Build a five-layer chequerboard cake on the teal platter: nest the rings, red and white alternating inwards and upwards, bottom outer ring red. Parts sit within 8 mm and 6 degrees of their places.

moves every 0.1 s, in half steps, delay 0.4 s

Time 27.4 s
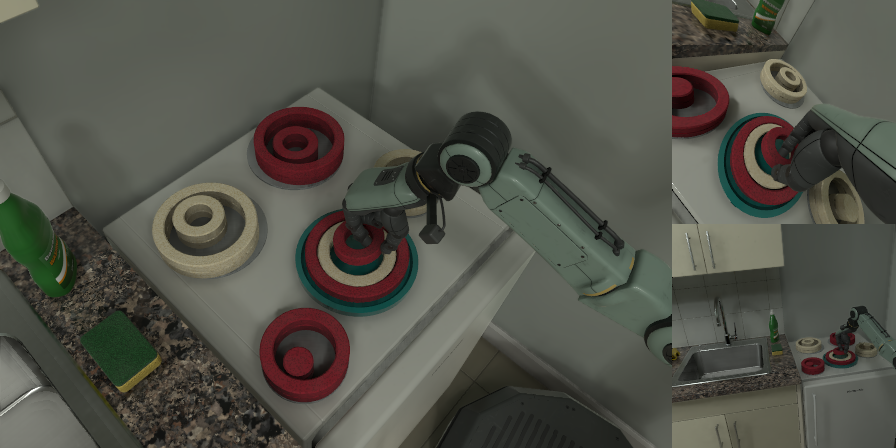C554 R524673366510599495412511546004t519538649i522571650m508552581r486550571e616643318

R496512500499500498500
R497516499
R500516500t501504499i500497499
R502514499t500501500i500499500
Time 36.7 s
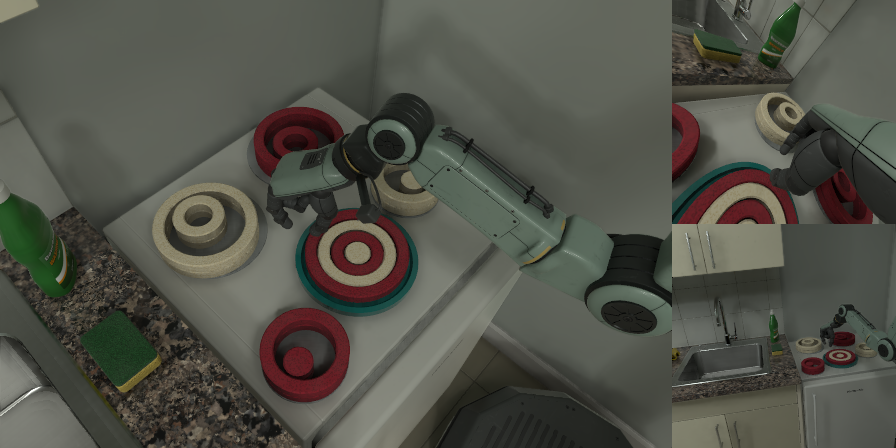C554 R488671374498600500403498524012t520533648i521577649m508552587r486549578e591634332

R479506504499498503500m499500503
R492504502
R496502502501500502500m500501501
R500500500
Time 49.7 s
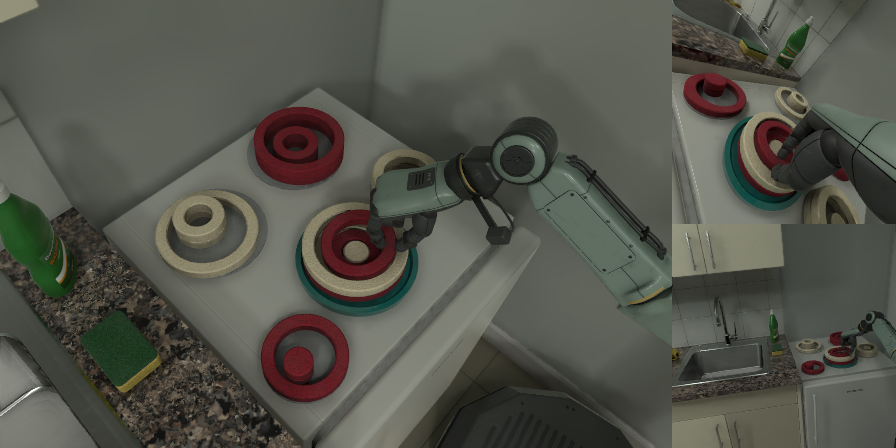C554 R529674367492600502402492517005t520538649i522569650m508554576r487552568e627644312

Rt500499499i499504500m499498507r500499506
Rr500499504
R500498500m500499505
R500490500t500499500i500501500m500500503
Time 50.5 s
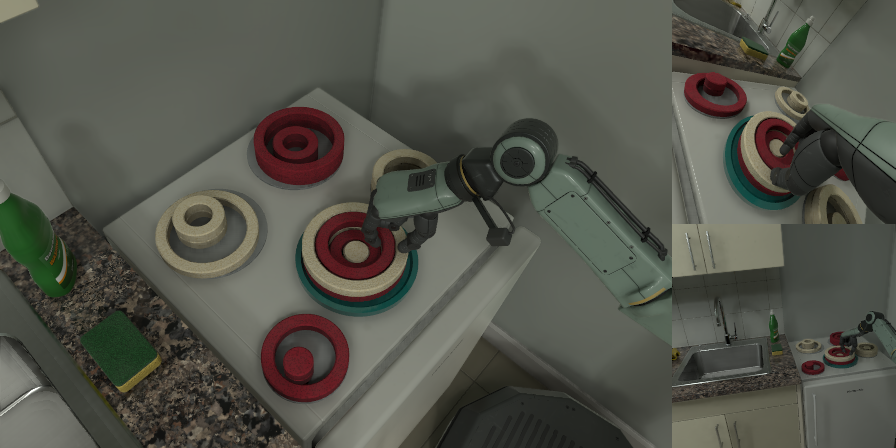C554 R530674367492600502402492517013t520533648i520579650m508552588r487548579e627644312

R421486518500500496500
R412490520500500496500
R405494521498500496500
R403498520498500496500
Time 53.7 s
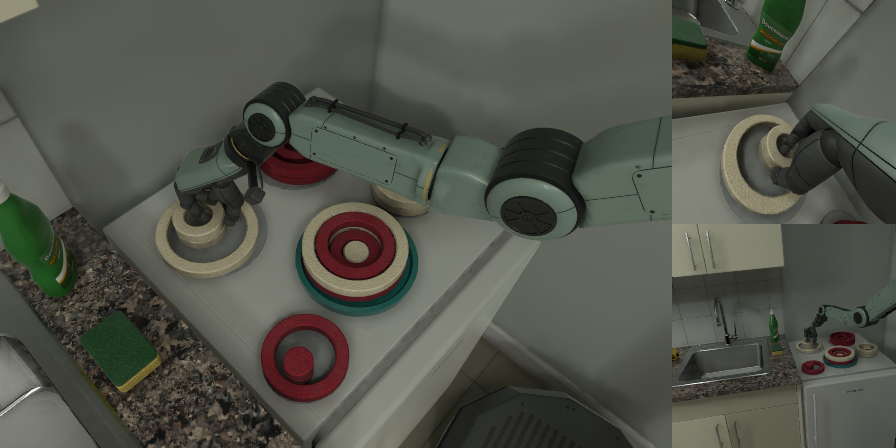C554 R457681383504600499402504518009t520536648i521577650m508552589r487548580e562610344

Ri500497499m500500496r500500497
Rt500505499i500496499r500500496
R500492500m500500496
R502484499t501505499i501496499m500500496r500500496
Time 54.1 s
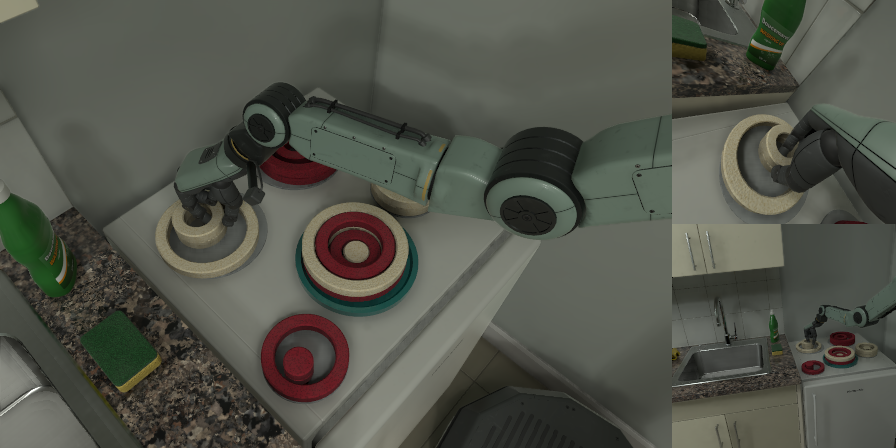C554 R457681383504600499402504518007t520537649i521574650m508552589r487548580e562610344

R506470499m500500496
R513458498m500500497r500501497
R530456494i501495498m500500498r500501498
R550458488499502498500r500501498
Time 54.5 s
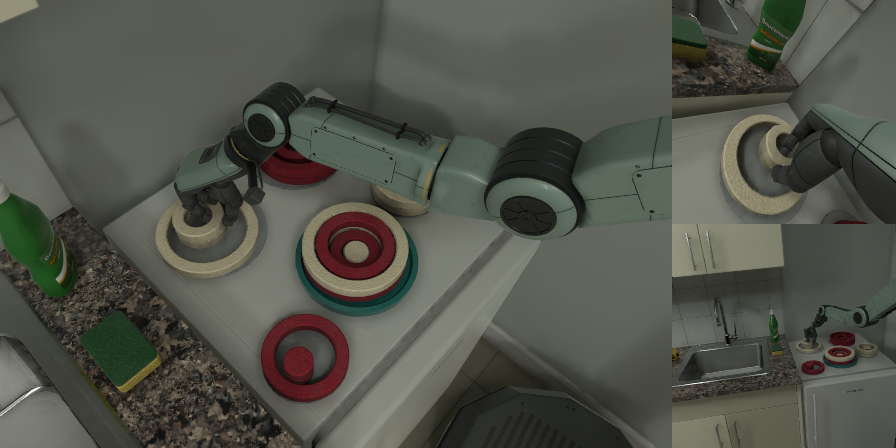C554 R457680383504600499402504518006t519538648i521573650m508552585r487548576e562610344

R566464484498502496500
R576472482500500496500
R585480481499500494500
R591486481499502494500
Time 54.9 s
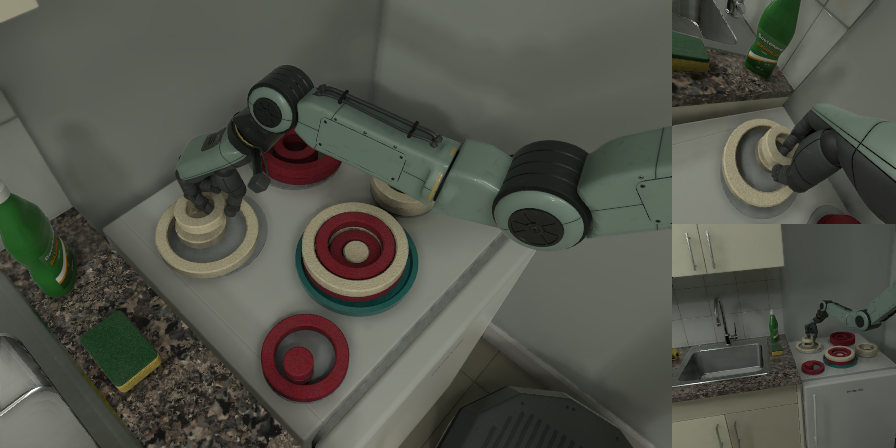C554 R462671382503600500402503518005t520538648i522573650m508553581r487549572e569618342

R596492478497502495500
R598498477497502495500
R597502480499502494500
R597506480498502492500
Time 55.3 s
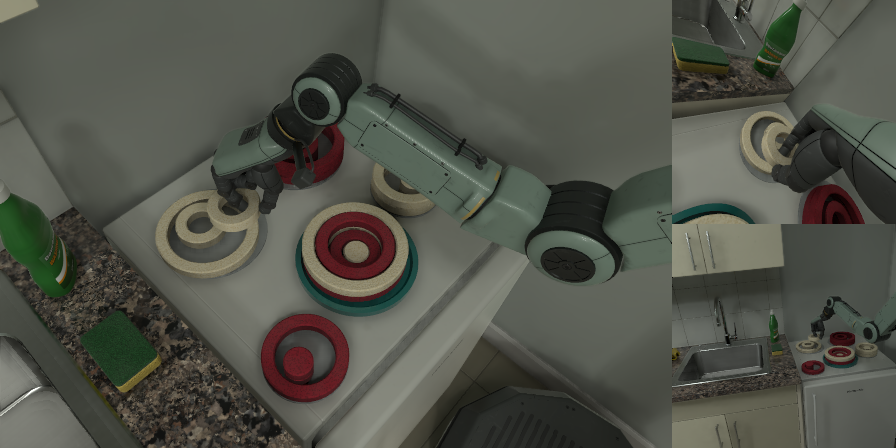C554 R480665378506600500402506519005t520538648i522573650m508553581r487549571e582628336

R592510478
R585512481497500495500
R571514486
R556514487498502496500
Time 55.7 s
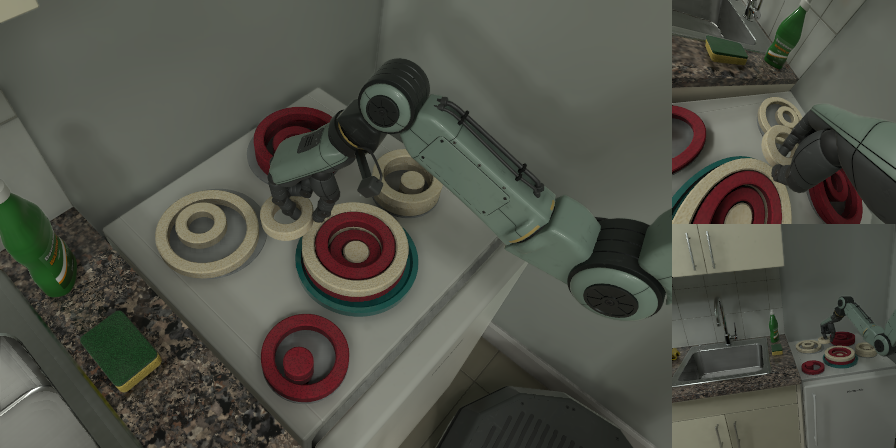C554 R501664373508600499403508521005t520538648i522573650m508553581r487549571e598637330

R540512491
R526508494
R514506497t502504499i500496499m500501499r500501500
hold
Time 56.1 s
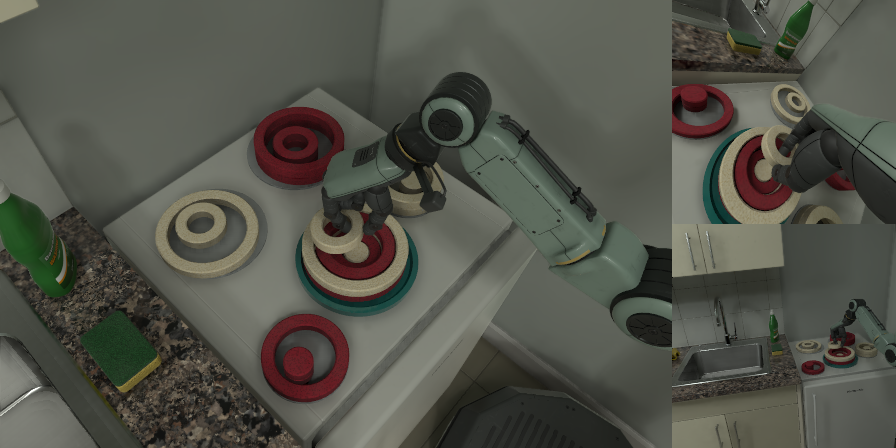C554 R519667369510599498403511521005t520538648i522572650m508553581r487549571e610641324

hold
hold
R497506504502500495500
R497514508502498490500t500503500i500497500
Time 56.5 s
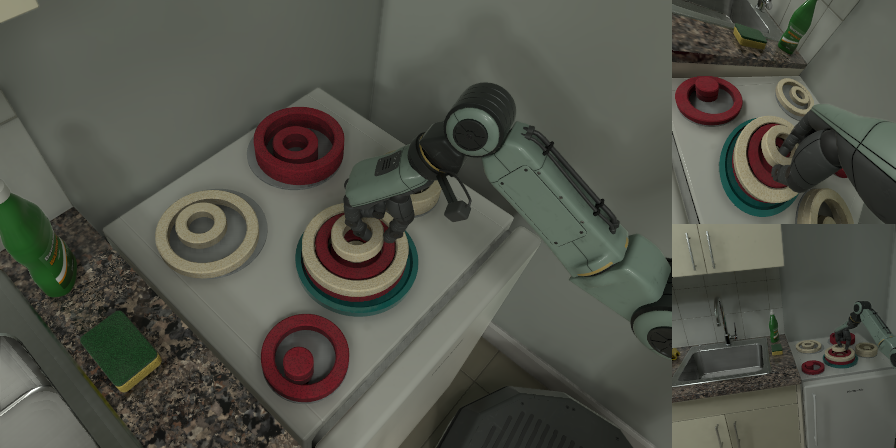C554 R524668367511599497403511522005t520539648i522573650m508553580r487550571e613642322

R496520506t500501500i500499500
R499522503t500499500i500500499
R500514500i500500499
R502506499t500499500i500501500
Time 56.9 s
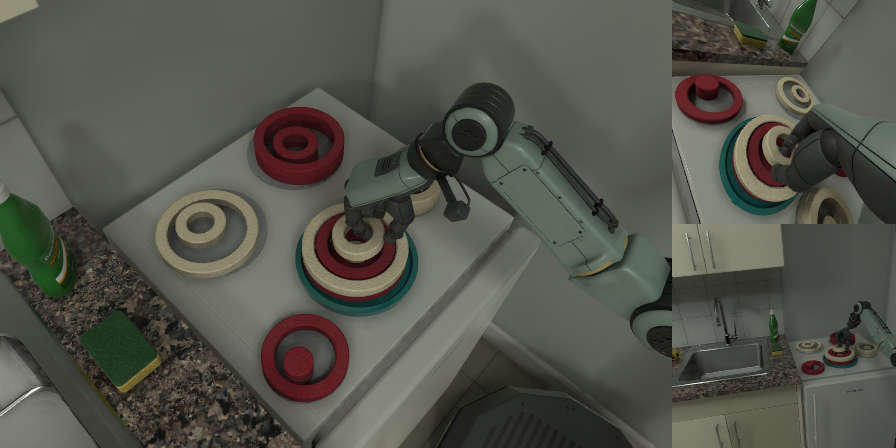C554 R524669368514599498403514522005t521539648i521573650m508554580r487550571e611641323

Rt500499500
R500502500t500497500i499504500
Rm500500501r500500501
Rt500497500i500504500m500500502r500499504
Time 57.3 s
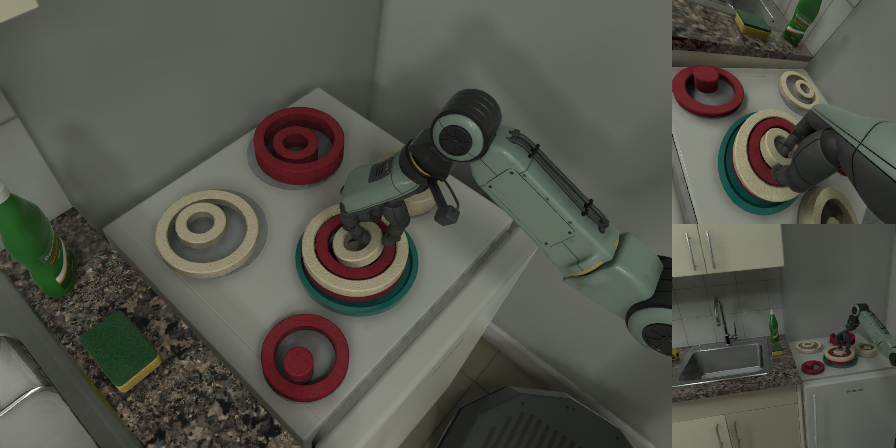C554 R524673369516599498404516521007t520537648i521574649m508553580r487550571e611641323

Ri500502500m500500502r500499506
Ri500502500m500500503r500499506
Rt499498500i499502500r500499504
R499490498t499494500i499505500m500500503
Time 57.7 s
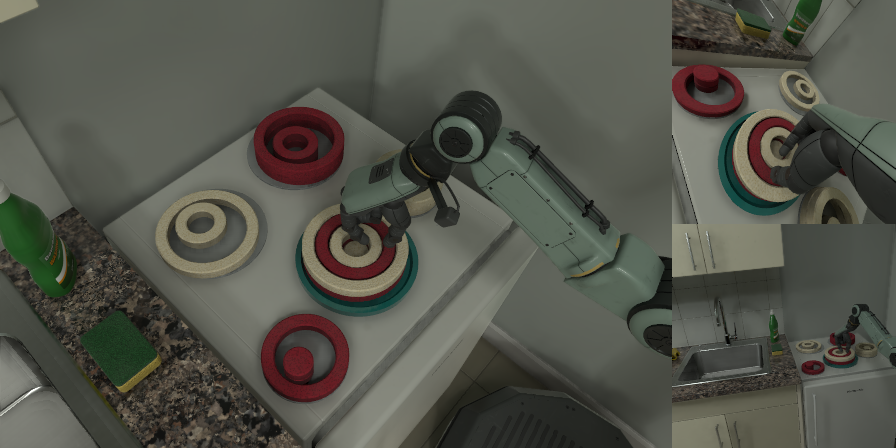C554 R524673369516599498404516521012t520535648i521577650m508553580r487550572e612641323

R496480493t500491500i499508500m500500503r500500501
R486478476501500502500t500489500i499510500r500500501
R474482457502500504500m500500503
R465486439500500504500i500504500
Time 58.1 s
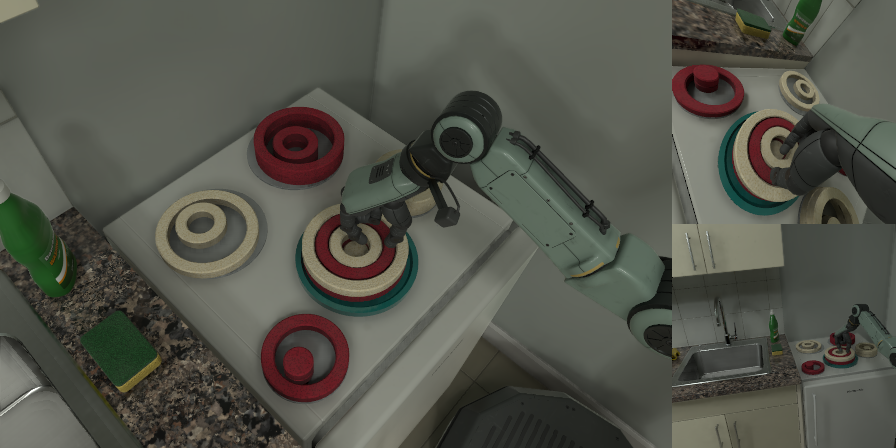C554 R524673369516599498404516521015t520533648i520580650m508553583r487549579e611641323

R458492427499502507500m500500502
R451498417500502509500m500499502
R449504414500500509500
R448508412500500509500
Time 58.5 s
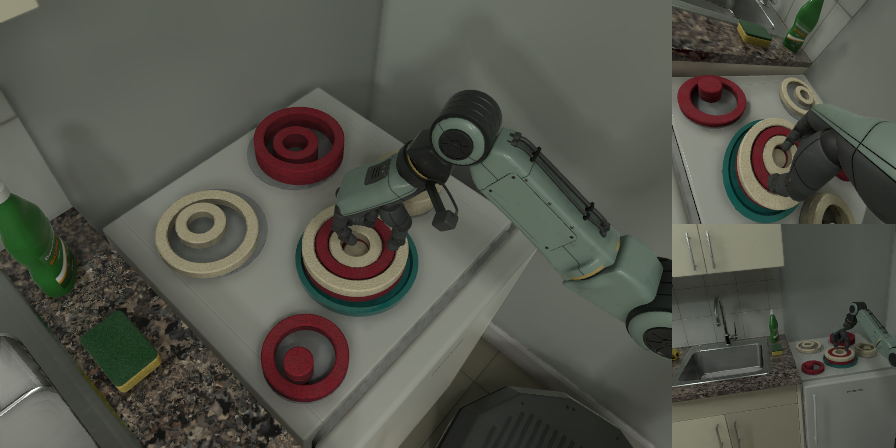C554 R520669362514599499403514521031t520522648i519591650m508553587r487548580e610641321

R449512414501500511500
R452516419501500511500
R459518429500500509500
R466518443
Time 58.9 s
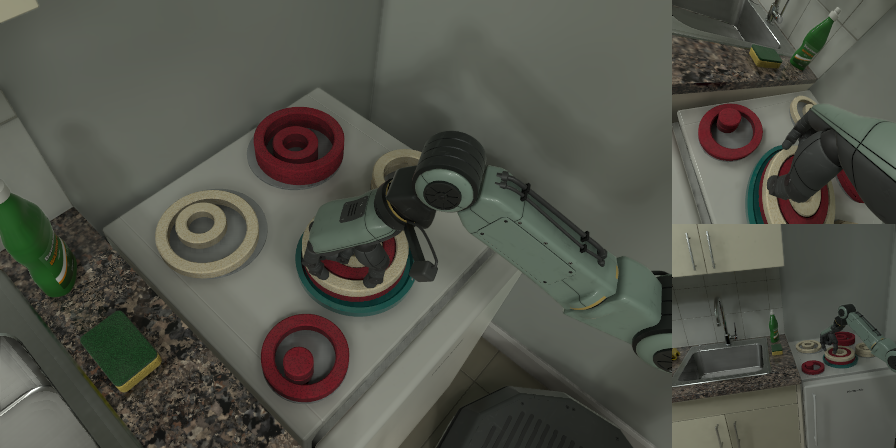C554 R508669343508600499403508522032t520521648i520591650m508552589r487548580e610642316

R474518457500502504500
R483514471
R491508482
R496504493
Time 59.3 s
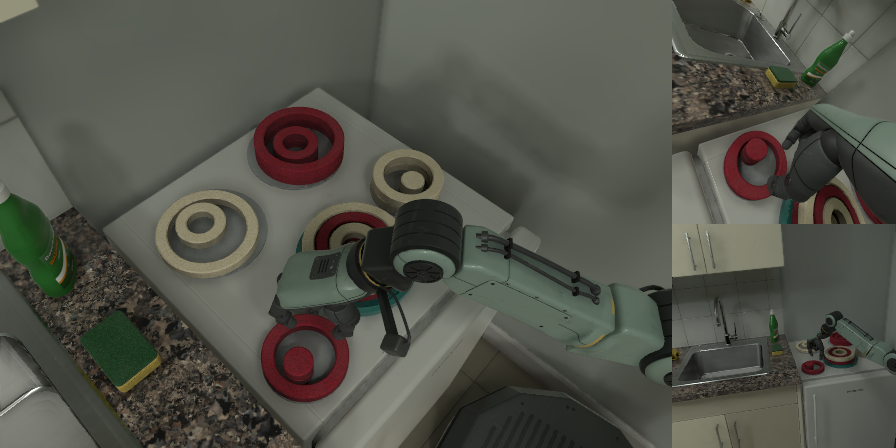C554 R498672326502600500403502522032t520521648i520591650m508552589r487548580e608642313

hold
hold
hold
R501508502
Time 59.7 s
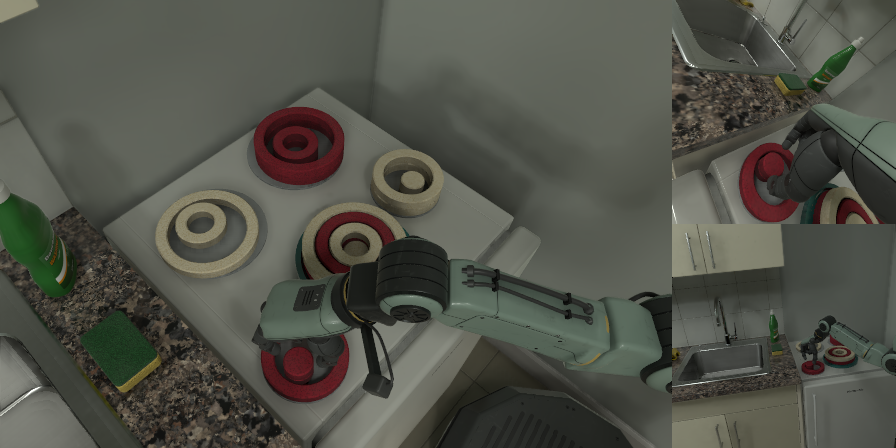C554 R495675320500600501403500523032t520521648i520591650m508552589r487548580e607641312

R501516502
R501518502
R501514502
R500510500
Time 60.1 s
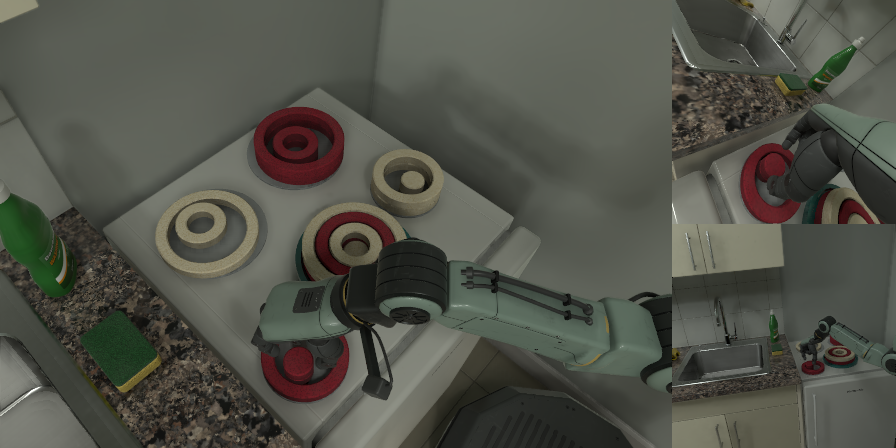C554 R495676320500600500403500523032t520521648i520591650m508552589r487548580e608641312

R500506500t500502500i500499500
R500504500t500505500i500495500
hold
R500502500t500504500i500496500
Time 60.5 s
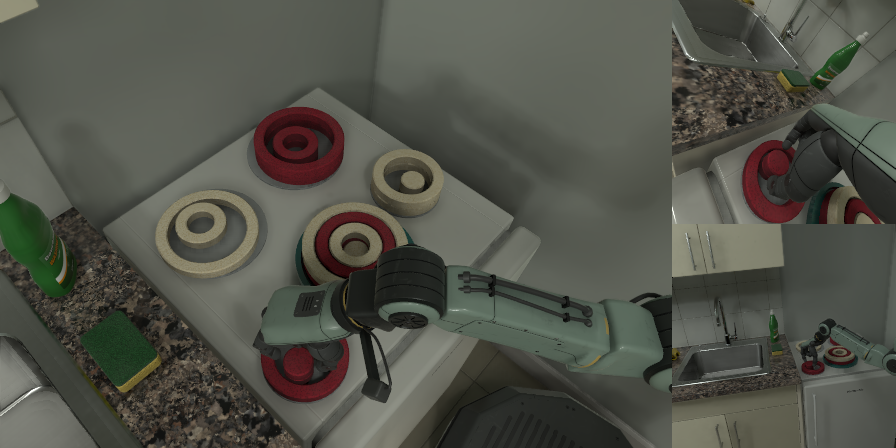C554 R495679321500600500403500523032t520521648i520591650m508552589r487548580e608642312

R500502500t500503500i500496500
Rt500503500i500496500
Rt500503500i500496500
Rt499503500i500495500
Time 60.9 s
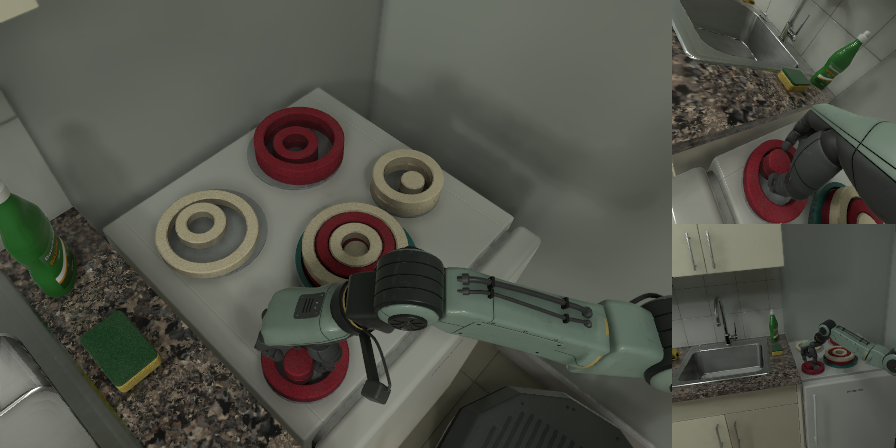C554 R495680321500600500403500523025t520525648i520587650m508552589r487548580e609642312

Rt500501500i500498500
Rt500503499i500496499m500500497r500500497
R500492500m500499496r500500496
R501482502t501505499i501495499
R505468511m500500496r500500497
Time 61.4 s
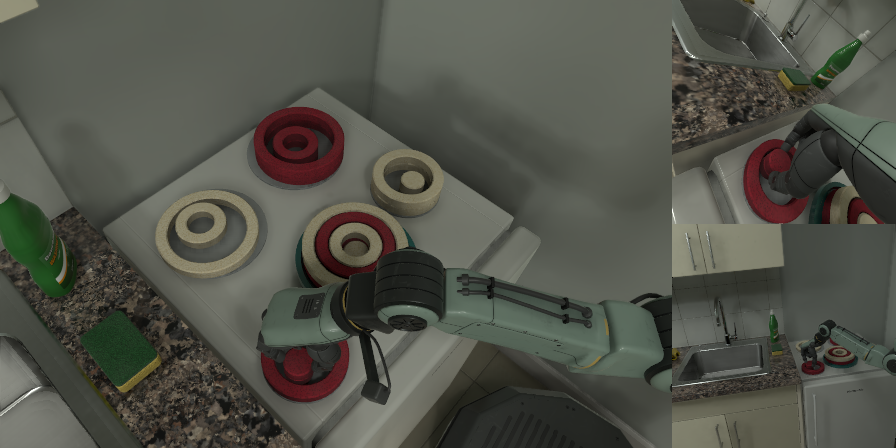C554 R495680321500600500403500523021t519527649i520583650m508552589r487548580e609642312

R510460524500502500500r500501497
R518458545500506500500t500505500m500501497
R529462566500506500500m500501498r500501498
R538472584500506500500
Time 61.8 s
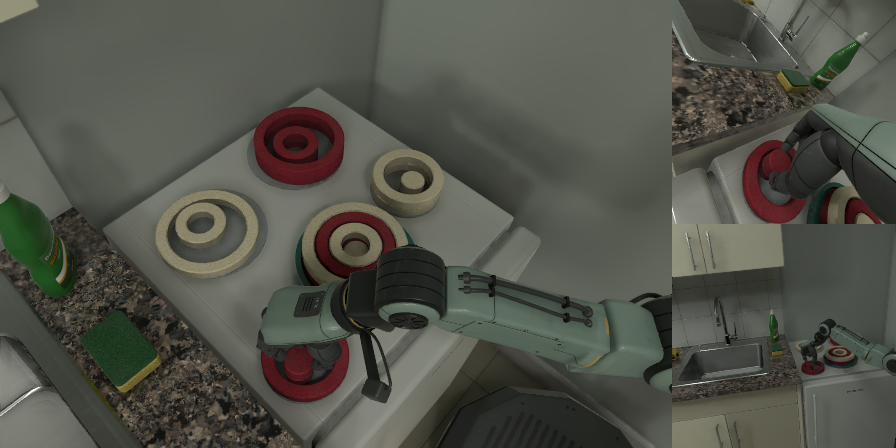C554 R495677321500600500403500523020t520528648i520582650m508551586r487549576e608642312

R541482594500508500500
R542492595499510498500
R542500595499508498500
R539506590502508499500
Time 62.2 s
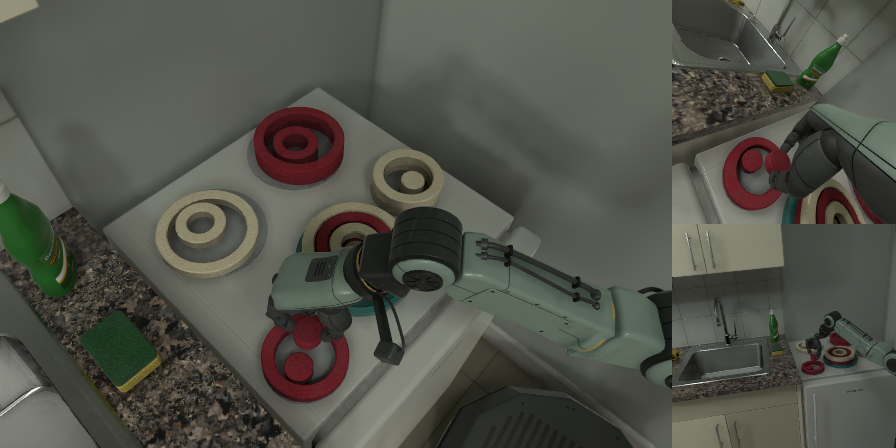C554 R500668333500600500404499527020t520529649i520582650m508553582r487550573e610642314

R536510583502508499500
R529510566
R524510551502504499500
R515510533
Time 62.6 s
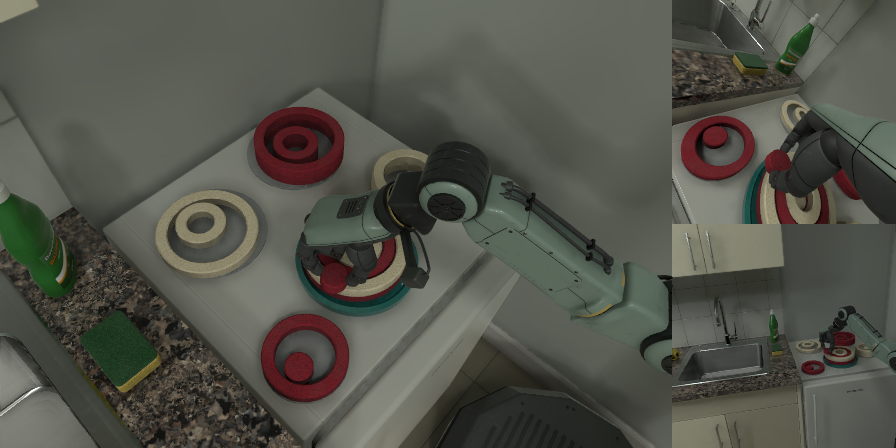C554 R509667354500600499406500533020t520529649i520582650m508553582r487550572e613642318

R508506521
R503502510
R501500502
hold
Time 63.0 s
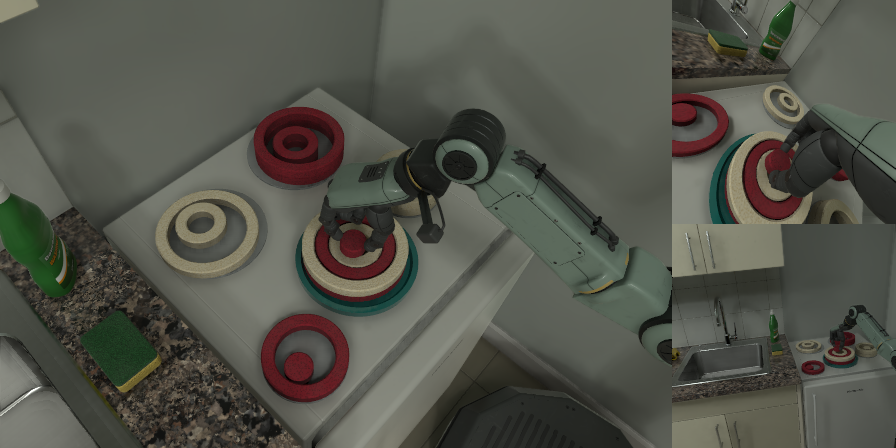C554 R516669368500600500407500537020t520529649i520582650m508553582r487550572e614642320

hold
R500506500
R502514499t501503500i500497500
R502518499t500501500i500499500
R500516500t500499500i500501500
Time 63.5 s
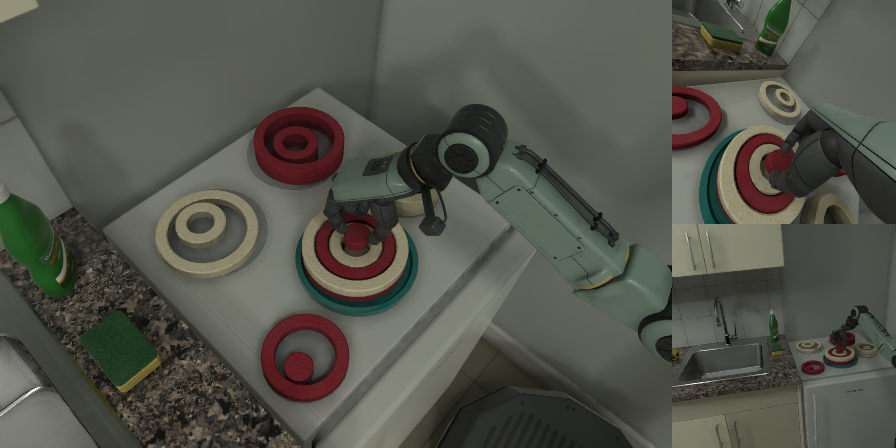C554 R516670370500600500407500537020t520529649i520582650m508553582r487550572e614642320

R500510500
R500504500t500499500i500501500
R500502500t500499500i500501500
R500502500t500497500i500503500
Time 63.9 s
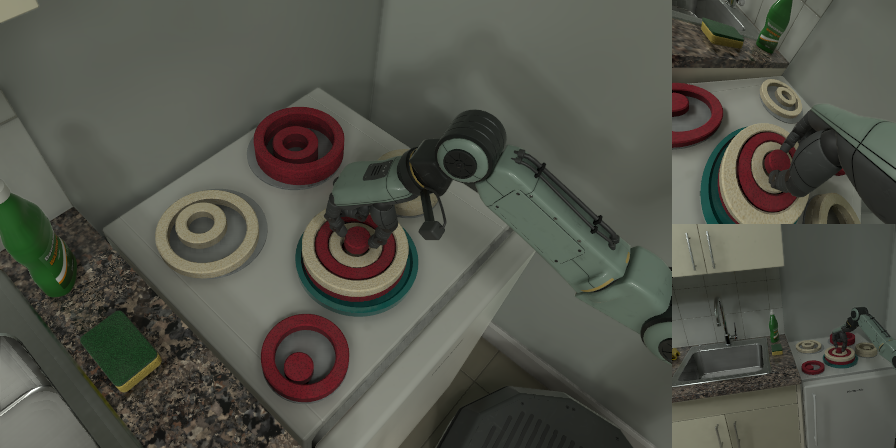C554 R516673369500600500407500537020t520529649i520583650m508553582r487550572e615642319

Rt500494500i500506500m500500502r500499502
Rt500494500i500506500m500500505r500499505
Rm500499506r500499506
Ri499502500m500500505
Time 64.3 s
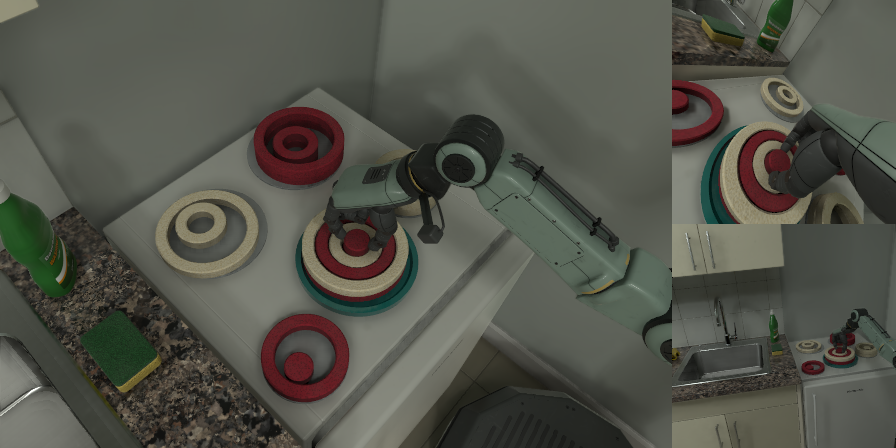C554 R516674369500600500407500537023t520527649i520584650m508553582r487550572e616642319

Rt500504500i499498500m499500504r500500503
R498490501t500507500i500494500
R499480507t500510500i501491500
R498478526501500502500t500505500i500494500
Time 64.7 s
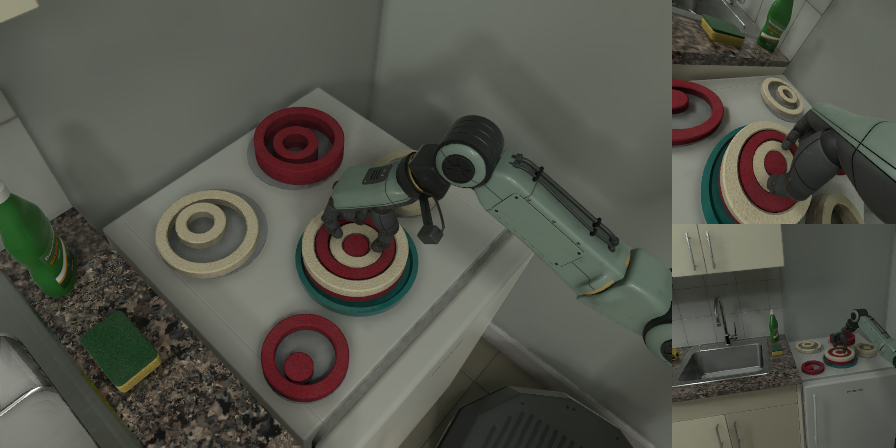C554 R516674370500600500407500537031t520521649i520591650m508552587r487549578e616642319

R492482547501502502500t500504500i500494500
R489488566t500501500i500498500
R485492582501504502500t500504499i501495499m500500497r500500498
R484496591502504504500t500502500i500498500m501500500r500499500
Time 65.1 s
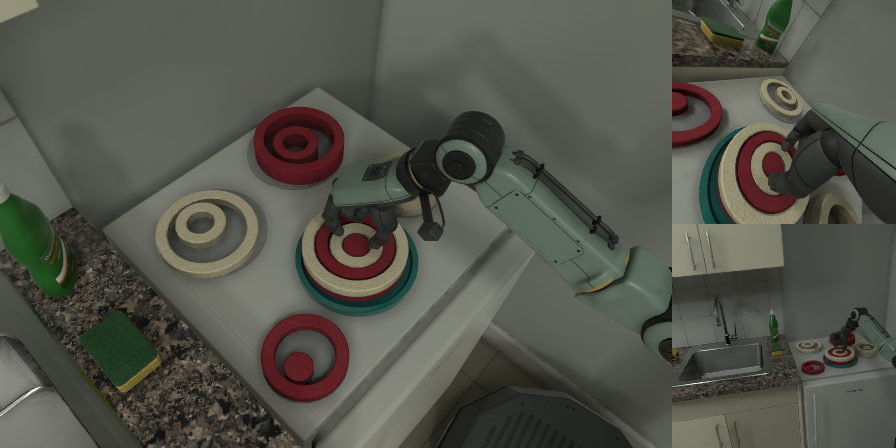C554 R516671371500600500407500537020t520529649i520584650m508552590r487549580e614642321

R485500598502504504500t500503499i500497499m501500500r500500499
R486504599502506504500t500503499i500496499m500500498r500500498
R486508597502506504500t499500500i500499500m499500501r500500501
R486512588502504504500t500502500i500497500m500500499r500500499
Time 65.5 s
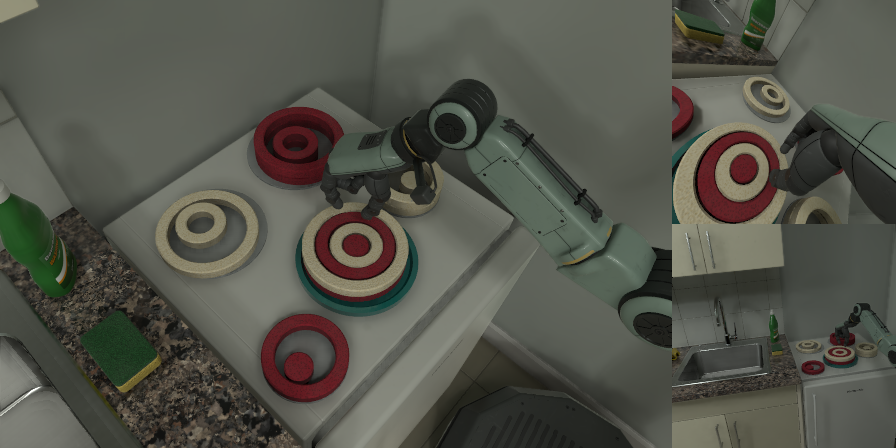C554 R513669387499600501408498539015t520532649i521580650m508552588r487549579e606639330

R486514579502504504500t500502500m500500497r500501498
R490514564t500499500i500502500m500500501r500500501
R493512548503502501500
R494510532
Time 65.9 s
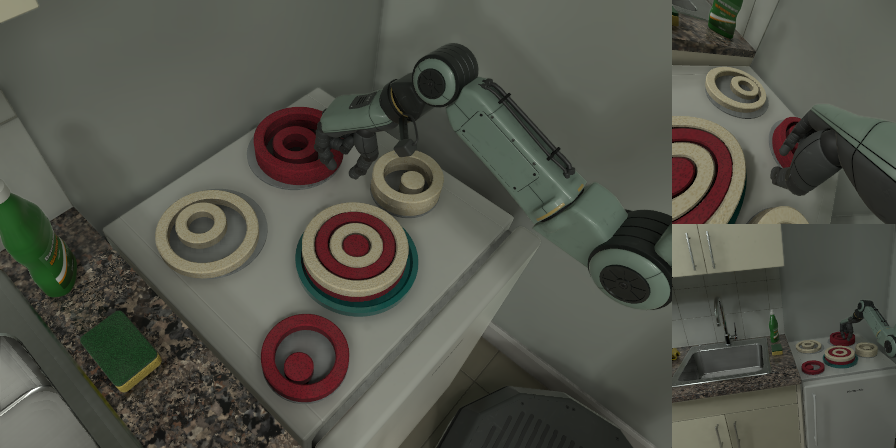C554 R510670408496600501409496542012t520534648i521577650m508552588r487548579e599634342

R496508518
hold
R500500500
hold
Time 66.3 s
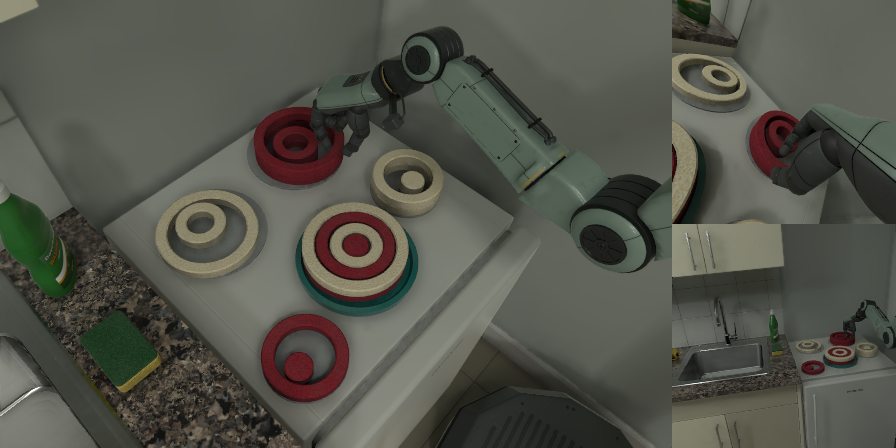C554 R508673422496600501410495544013t520534648i521579650m508552589r487548579e596630349

hold
R500514500
R501528502
R501530502
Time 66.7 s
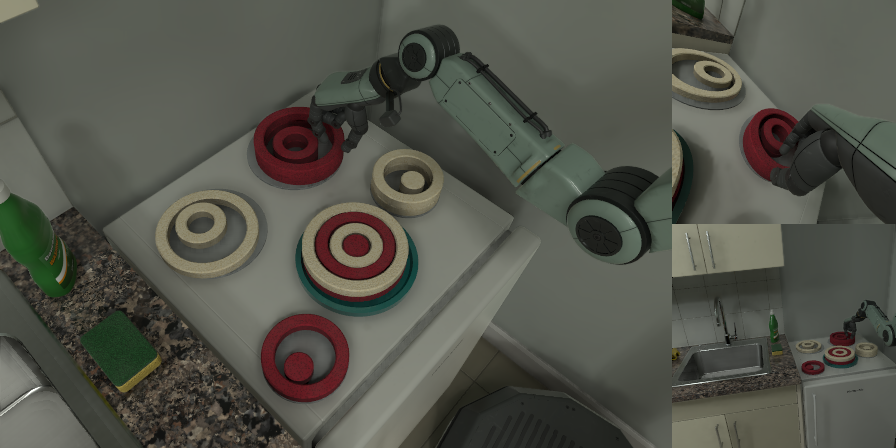C554 R507674423495600502410495544013t519533648i521579650m508552589r487548580e596630349

R500522500
R500516500
R500512500t500501500
R500508500t500504500i500497500
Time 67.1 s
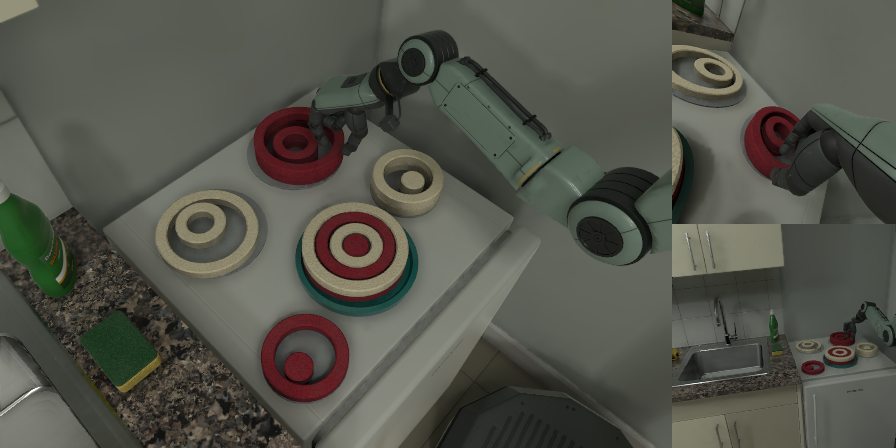C554 R508678423495600502410495544013t519533648i521579650m508552589r487548580e596630349

hold
R500502500t500504500
Rt500503500i500497500
Rt500503500i500497500
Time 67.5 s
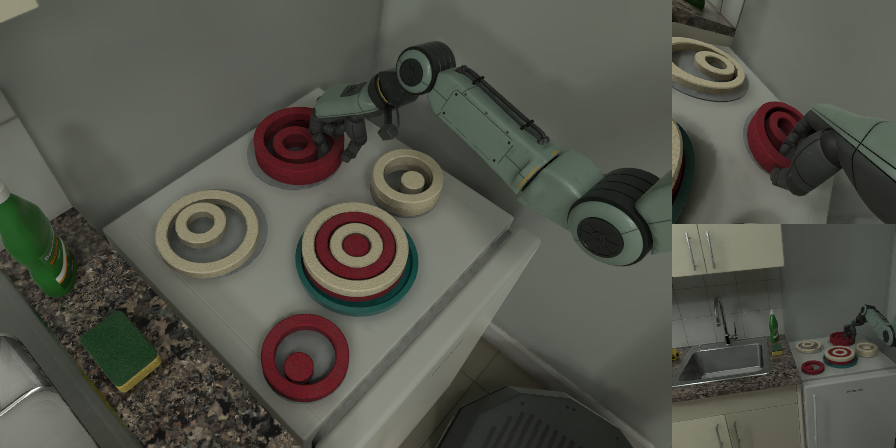C554 R507681424495600502410495544013t519534648i521579650m508552589r487548580e596630349

R500500500t500503500i500497500
Rt500503500i500496500
Rt500501500i500499500
R500500500501500502500t500504499i500496499m500500498r500500498
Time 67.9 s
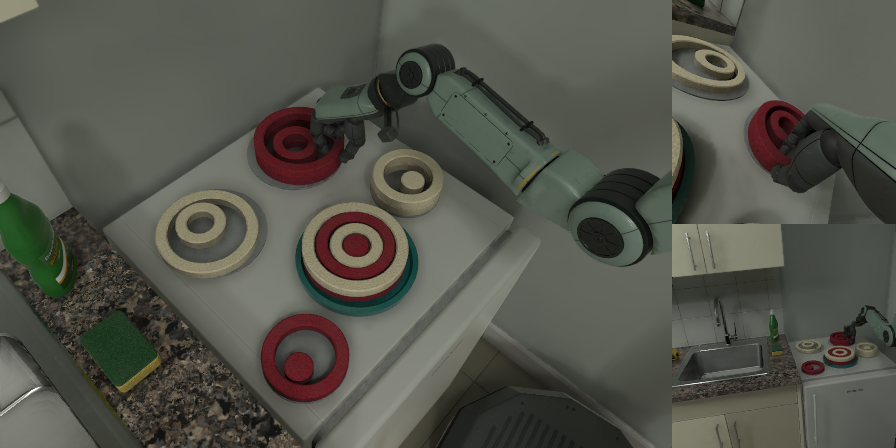C554 R507682424495600502410495544007t520538648i521575650m508552589r487548580e596630349

R502498499502500504500t500508497i501492497m500500496r500500496
R502492499503500505500
R502484499505500511500t501509498i502491498m500500496r500500496
R504476498507500514500m500500496r500500497
R505460497507500514500i501491498m500500496r500500497
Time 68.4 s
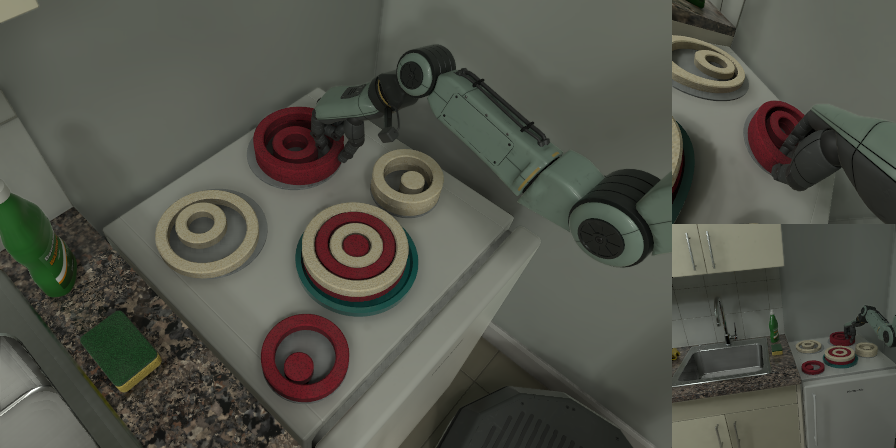C554 R508682423494600503410493544004t520540648i521573650m508552588r487548578e597631348

R507444492506498512500t501507498i501490497m500500496r500501497
R519444463504492507500
R535454433501488502500m500500496r500501497
R545468416500484500500
